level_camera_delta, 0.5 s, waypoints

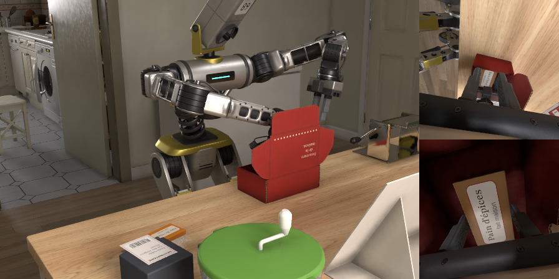R 200 608 1515, -1 100 0, -55 -1 84, 70. L 347 425 1640, -22 97 -14, 56 1 -83, 28. Base. Camera 1397, -1 29 96, 100 3 0

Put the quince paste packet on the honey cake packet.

R500492500500499500514 L500500500 B500501500
